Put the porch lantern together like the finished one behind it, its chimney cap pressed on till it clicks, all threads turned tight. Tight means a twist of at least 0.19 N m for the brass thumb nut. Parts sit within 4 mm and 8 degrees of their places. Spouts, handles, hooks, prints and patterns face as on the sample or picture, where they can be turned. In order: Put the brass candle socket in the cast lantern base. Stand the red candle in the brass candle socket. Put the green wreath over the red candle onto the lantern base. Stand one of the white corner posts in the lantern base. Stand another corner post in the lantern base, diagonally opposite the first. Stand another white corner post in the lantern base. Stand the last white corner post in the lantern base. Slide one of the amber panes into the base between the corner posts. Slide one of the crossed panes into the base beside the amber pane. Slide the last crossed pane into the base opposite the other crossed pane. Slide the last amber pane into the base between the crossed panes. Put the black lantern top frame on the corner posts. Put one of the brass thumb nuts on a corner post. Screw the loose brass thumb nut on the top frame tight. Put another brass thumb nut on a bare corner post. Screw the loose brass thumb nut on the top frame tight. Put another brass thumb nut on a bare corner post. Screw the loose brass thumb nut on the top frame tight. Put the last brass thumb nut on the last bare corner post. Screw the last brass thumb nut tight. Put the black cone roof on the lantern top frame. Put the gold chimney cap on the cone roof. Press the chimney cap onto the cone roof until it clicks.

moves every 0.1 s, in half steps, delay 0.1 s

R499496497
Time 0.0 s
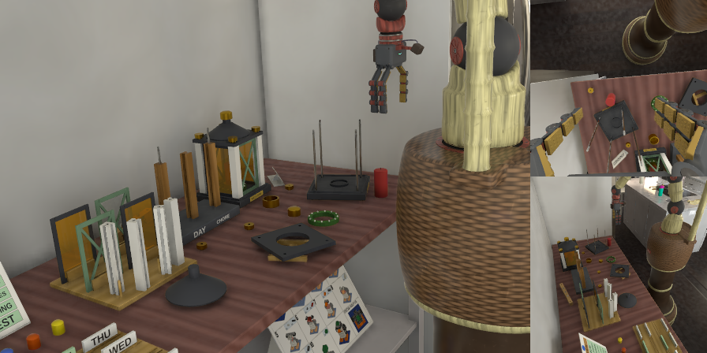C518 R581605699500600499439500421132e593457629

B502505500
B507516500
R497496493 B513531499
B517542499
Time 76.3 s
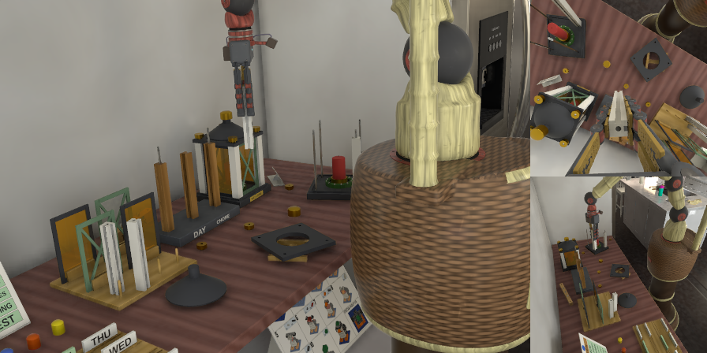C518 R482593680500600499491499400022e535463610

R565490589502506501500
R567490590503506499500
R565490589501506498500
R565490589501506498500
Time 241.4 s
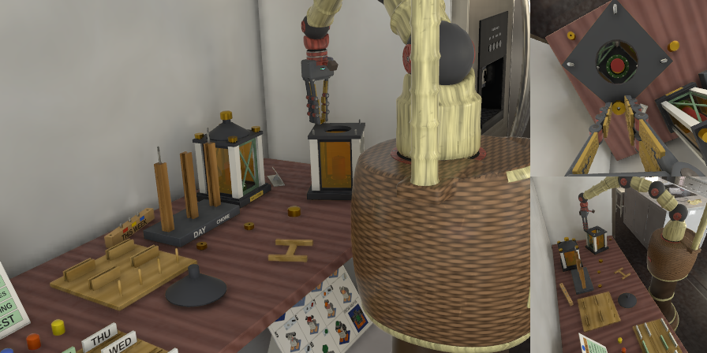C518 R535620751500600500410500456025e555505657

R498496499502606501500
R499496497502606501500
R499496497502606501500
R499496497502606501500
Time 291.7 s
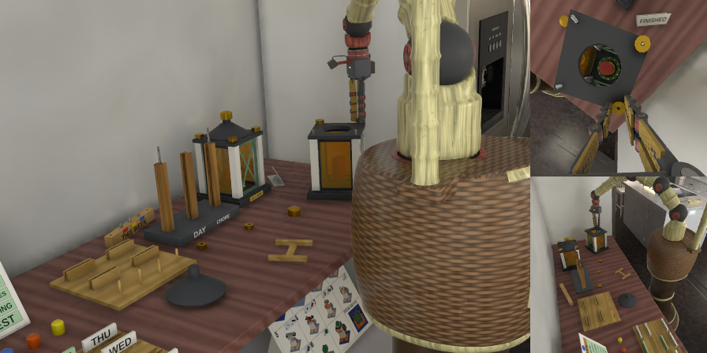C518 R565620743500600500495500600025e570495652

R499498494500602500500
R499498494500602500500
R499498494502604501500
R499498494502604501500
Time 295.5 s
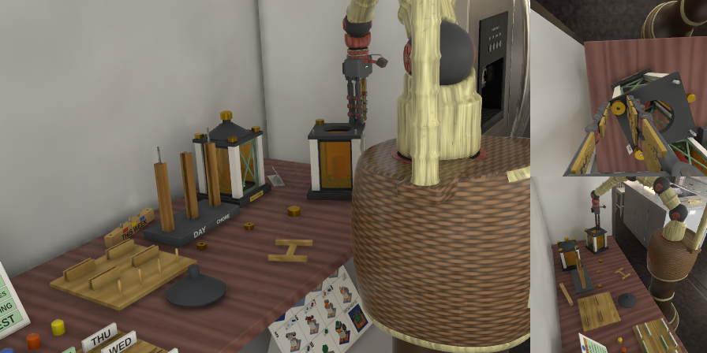C518 R565620743500600500451500413034e570495652

R501496496500396500500
R501496498500396500500
R499496497500396500500
R501496496500396500500
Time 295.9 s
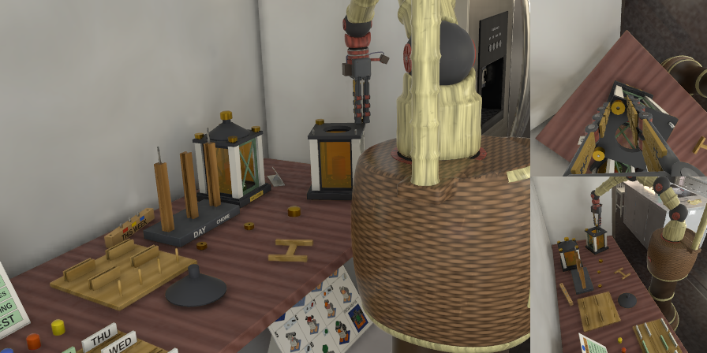C518 R565620743500600500526499404034e570495652

R501496496500396500500
R501494496502398501500
R501494496502398501500
R501496496500404500500
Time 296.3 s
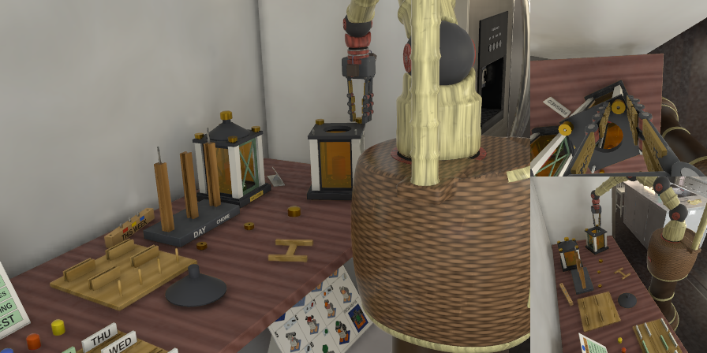C518 R565619743500600500586500450034e571495652

R501496498500438500500
hold
hold
hold
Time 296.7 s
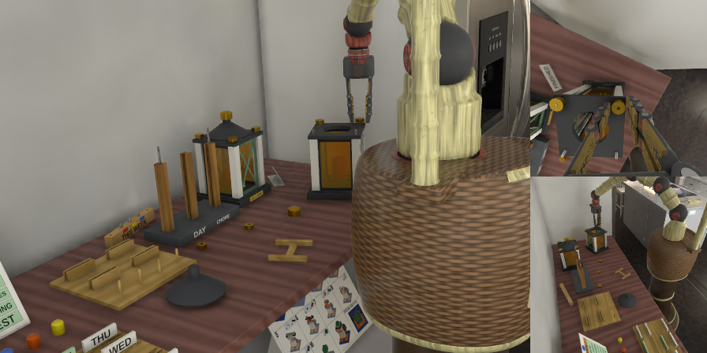C518 R565619743500600500599500484034e571495652

R501494496500500500479
hold
R501496496
hold
hold
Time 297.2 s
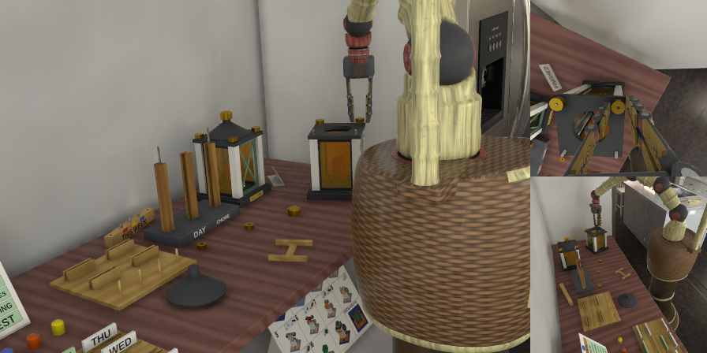C518 R565619743500600499599500484034e571495652

hold
hold
hold
hold
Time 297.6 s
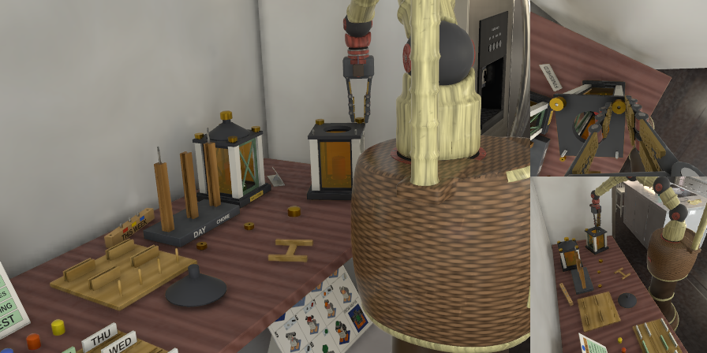C518 R565619743500600499599500484026e571495652

hold
R502496497501526498500
R502496497501570498500
R503496495500600500500
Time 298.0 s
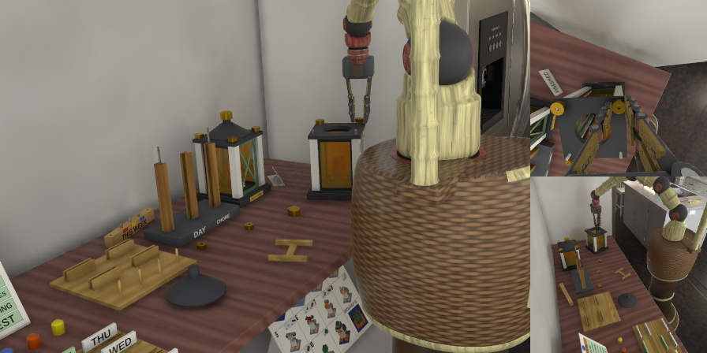C518 R564619743500600500596500470025e571495652

R503496495500610500500
R503496495500612500500
R502496494500612500500
R502496494500612500500
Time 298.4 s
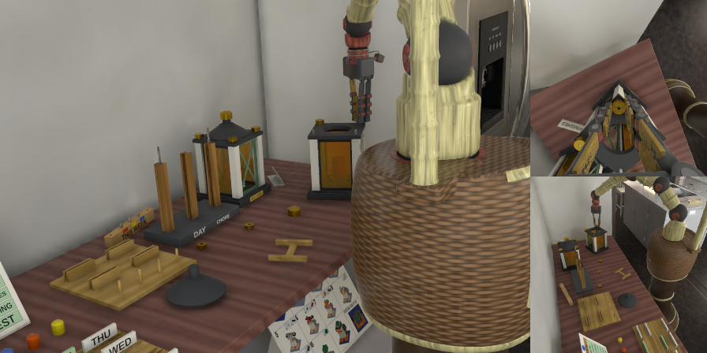C518 R564620743500600500544500410025e571495652

R502496494500612500500
R503496492499614502500
R503496492499614502500
R503496492500612500500
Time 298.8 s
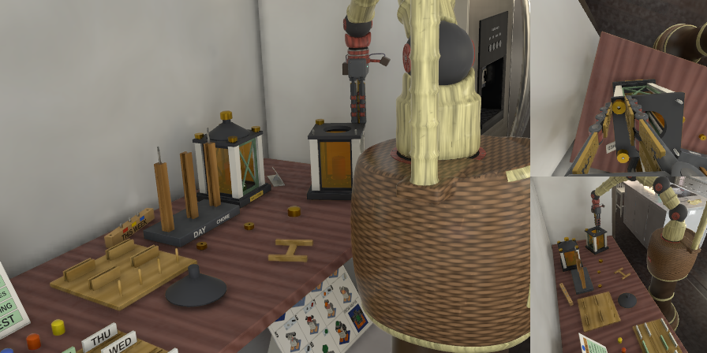C518 R565620743500600500463500407025e571495652

R500496493498612499500
R500496493497612501500
R500496493499612502500
R500496493499612502500
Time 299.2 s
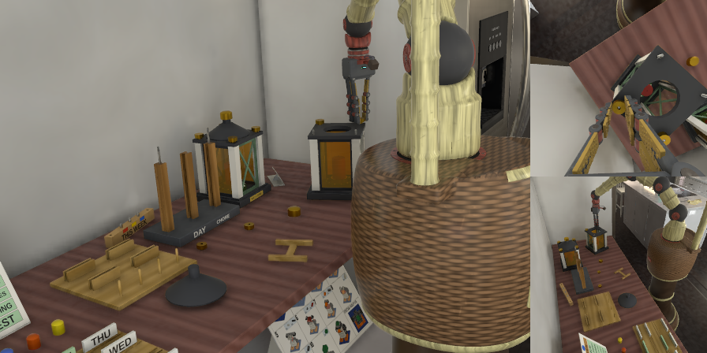C518 R565620743500600500407500464025e571495652

R500496493499612502500
R500496493499614502500
R500496493499614502500
R499496494499612502500
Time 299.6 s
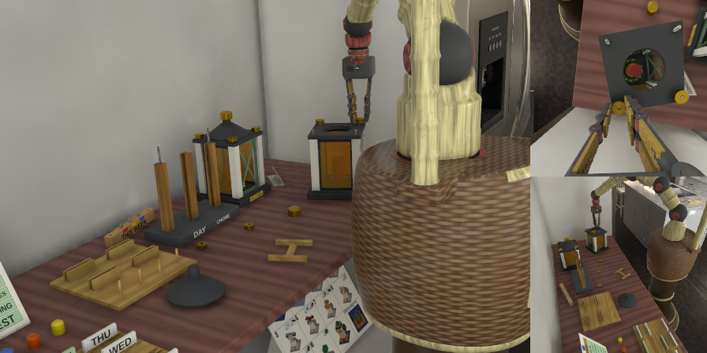C518 R565620743500600500411500545025e571495652

R499496494499612502500
R499496494500612500500
R499496494500612500500
R499496494502612501500
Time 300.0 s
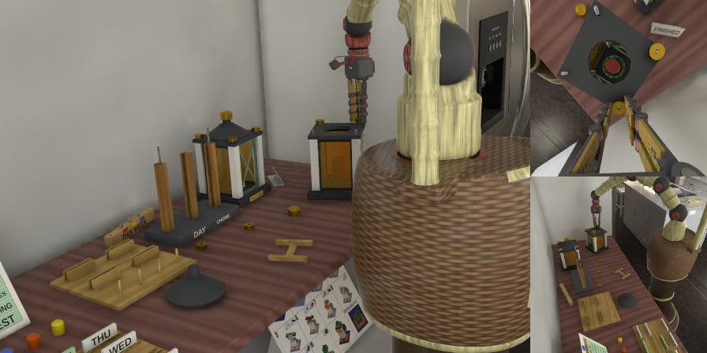C518 R565620743501600500473500596025e570495652

R501496496502612501500
R501496496500612500500
R501496496500612500500
R501496496500612500500
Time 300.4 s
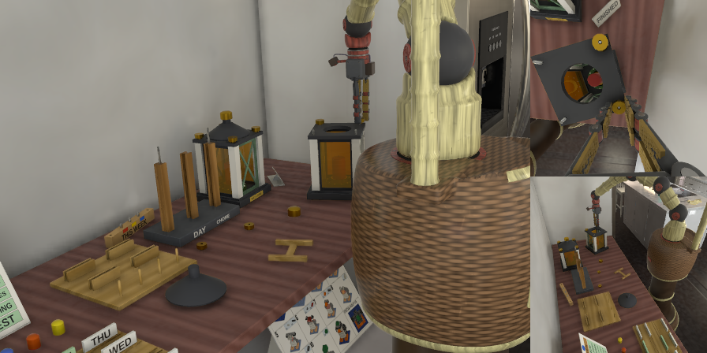C518 R565620743500600500554500584025e570495652

R501496496500612500500
R501496496500586500500
R501496496500542500500
hold
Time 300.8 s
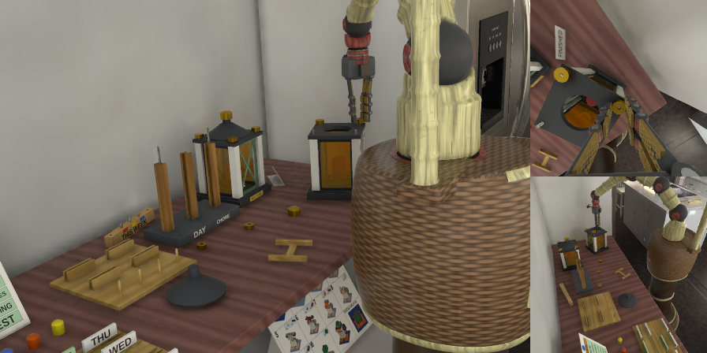C518 R565620743500600500595500531025e570495652

hold
R502496494500500500510
R502496494500500500509
hold
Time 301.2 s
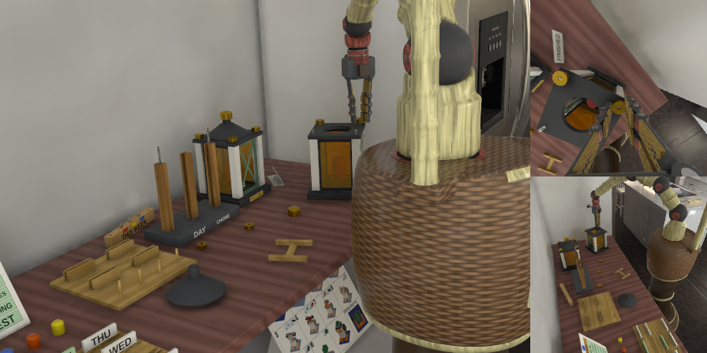C518 R565620743500600500596500528025e570495652

hold
hold
hold
R498496499500490500500
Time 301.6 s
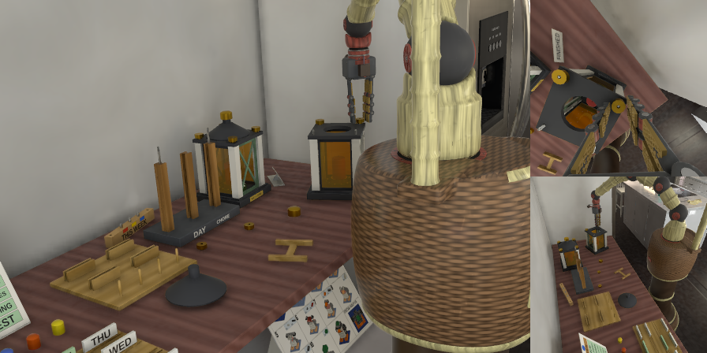C518 R565620742500600500596500529034e571495652

R498496499500452500500
R501496498500412500500
R501496496500394500500
R501496496502390501500
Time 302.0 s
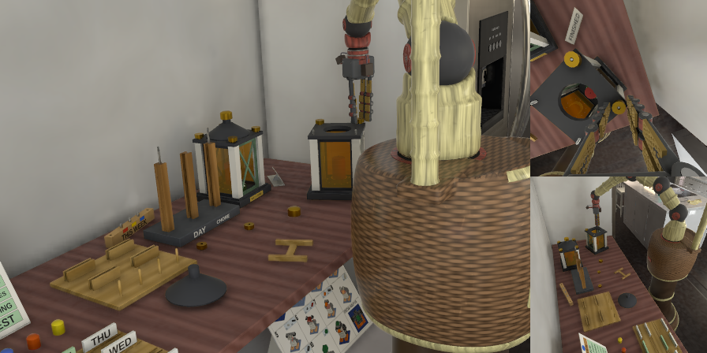C518 R565620743500600499574500567034e570495652

R501496496502388501500
R502496497500388500500
R499494497500390500500
R499496497500390500500
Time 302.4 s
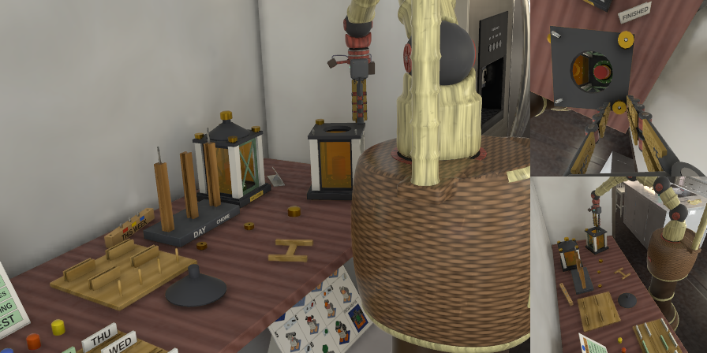C518 R565620743500600500500500600034e571495652

R501496496501390498500
R501496496501388498500
R501494496500388500500
R499496497500390500500
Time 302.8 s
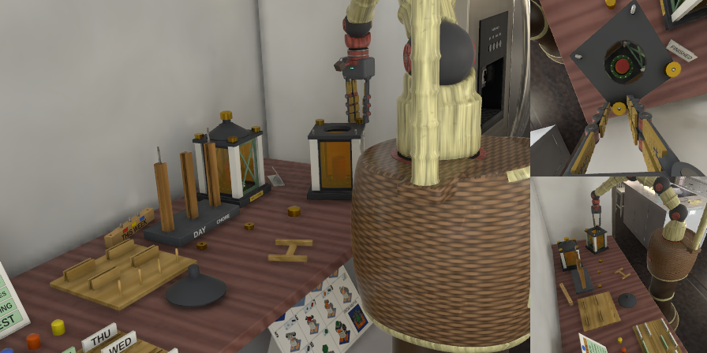C518 R565620743500600500426500567034e570495652

R501496498500390500500
R501496498500390500500
R501496496500390500500
R501496496500388500500
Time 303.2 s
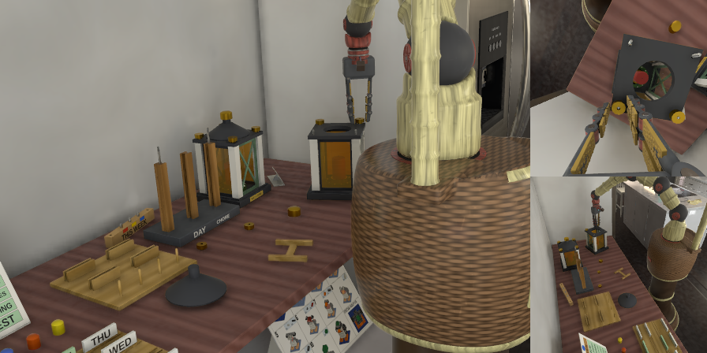C518 R565620743500600500400500491034e571495652

R501496496500388500500
R499496497500390500500
R501496496501390498500
R501496496501388498500
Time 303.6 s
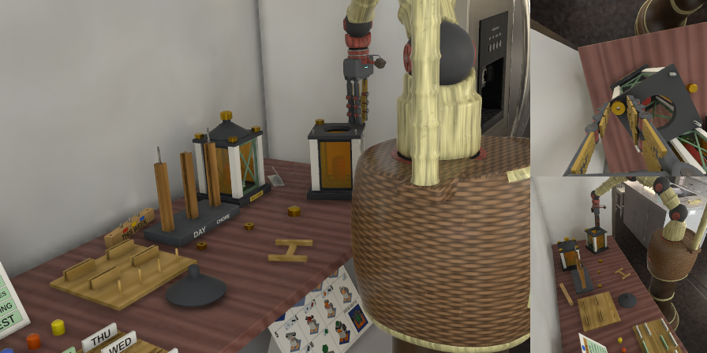C518 R565620743500600499439500420034e571495652

R501496496500388500500
R499496497500390500500
R501494498502390501500
R499496497500388500500
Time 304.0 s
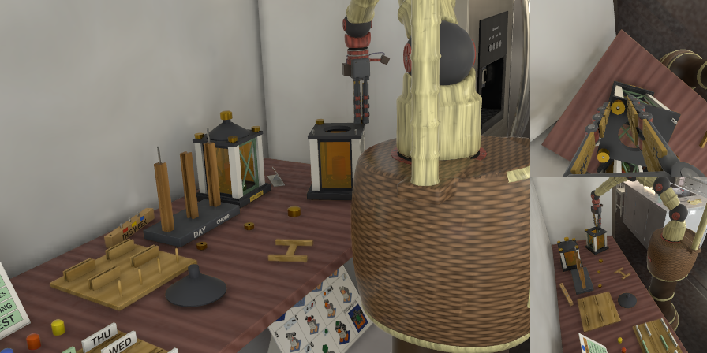C518 R565620743500600500518500402034e570495652

R501496496500388500500
R499496497500390500500
R501496496500390500500
R501496496500396500500
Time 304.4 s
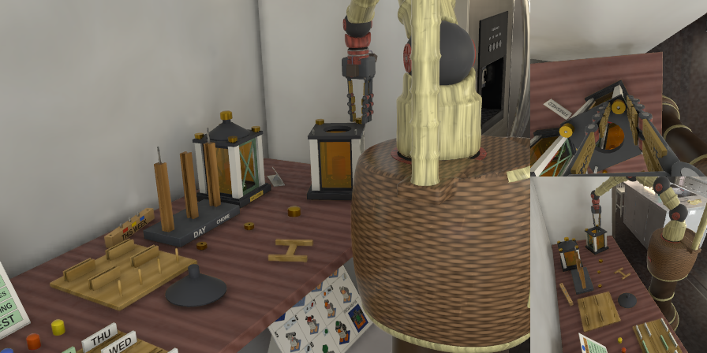C518 R565620743500600499585500447034e570495652

R501496496502436501500
R499496497502478501500
hold
hold
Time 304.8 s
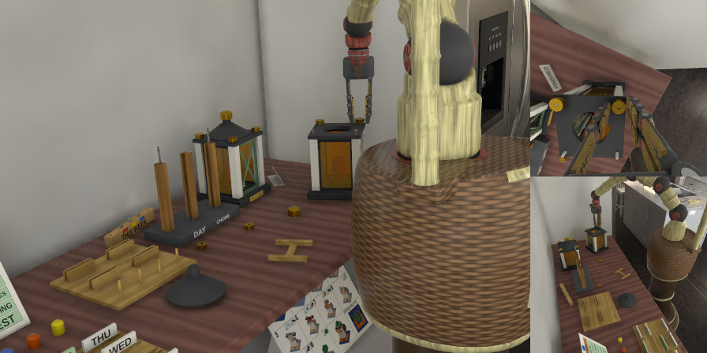C518 R565620743500600500599500484034e571495652

R501494496500500500479
hold
hold
hold
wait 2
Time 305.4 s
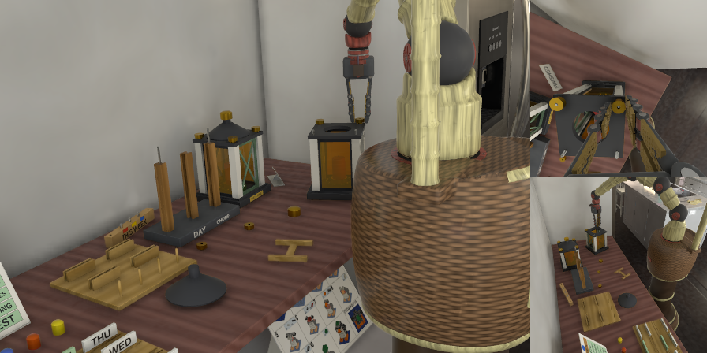C518 R565620743500600500599500484026e571495652

hold
hold
R501496498500508500500
R501496498500546500500
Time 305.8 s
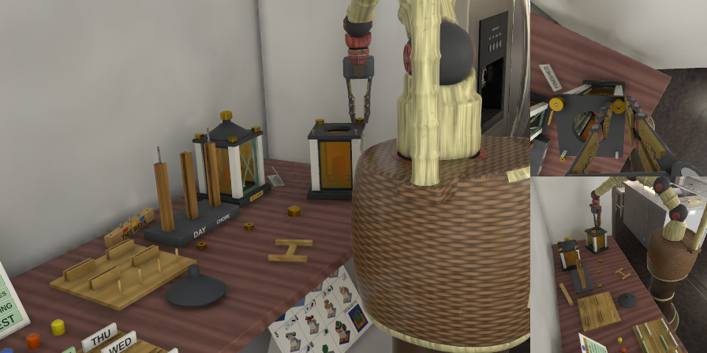C518 R565620743500600500599500484025e571495652

R501496498500588500500
R501496498500608500500
R502496497500610500500
R502496497500610500500
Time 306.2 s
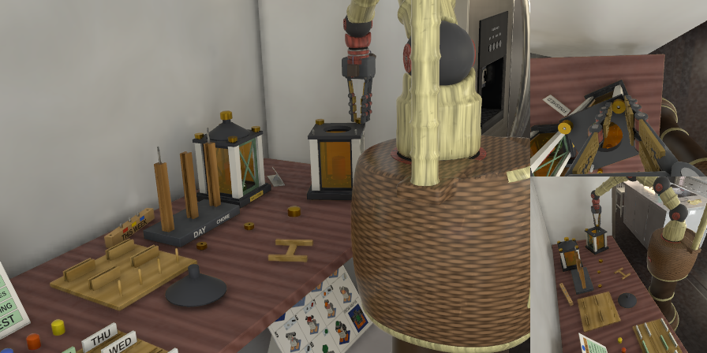C518 R564620743500600500576500435025e571495652

R502496497500612500500
R502496497500612500500
R503496495500612500500
R502496494500612500500
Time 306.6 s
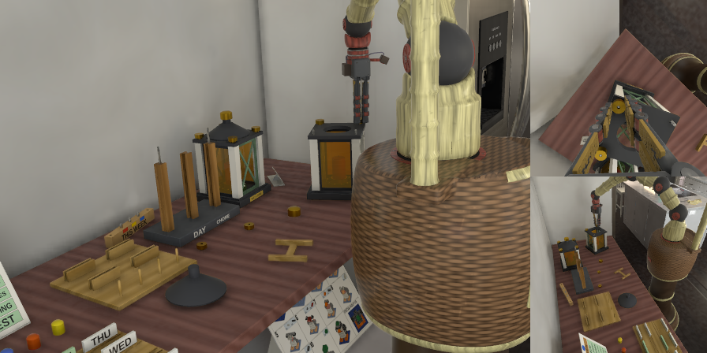C518 R564620743500600500504500400025e571495652

R502496494500610500500
R502496494500610500500
R503496492499612502500
R503496492499612502500
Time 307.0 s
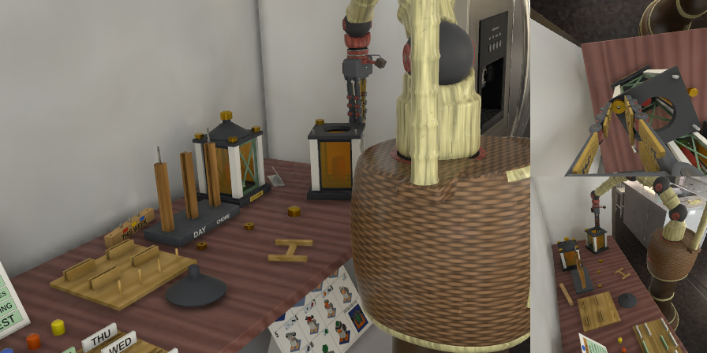C518 R564620743500600500429500430025e570495652

R501496491499612502500
R501496491499612502500
R500496493499612502500
R498496492499610502500
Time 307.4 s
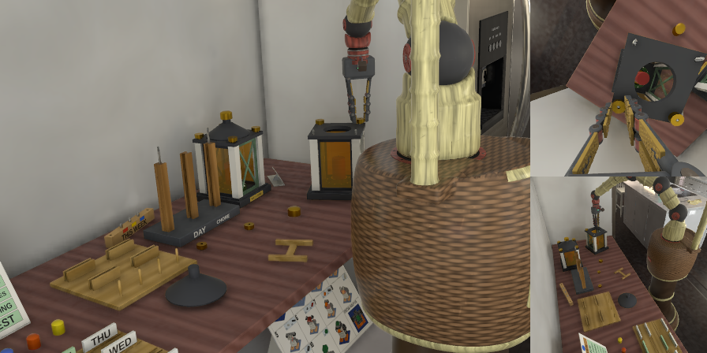C518 R565620744500600500400500506025e570495652

R498496492499610502500
R498496492499612502500
R498496492501612503500
R497498493501612503500
